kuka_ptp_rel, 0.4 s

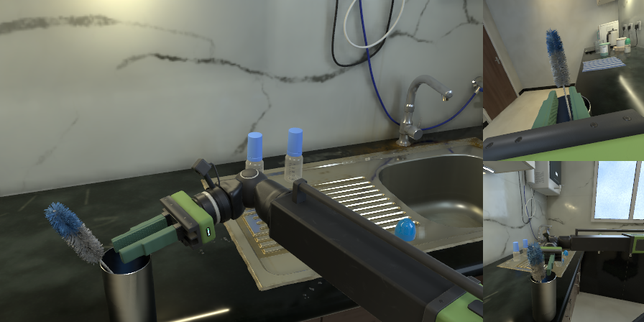R joints -62 285 82 -88 90, 204 840 171, -86 50 -13, 50 87 0, 24. Torso joints 545. Camera -302 376 667, 80 39 -45, 44 -90 0

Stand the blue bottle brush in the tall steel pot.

PTP_REL {A1 4.96, A2 1.0, A3 4.72, A4 -4.82, A5 -0.24}
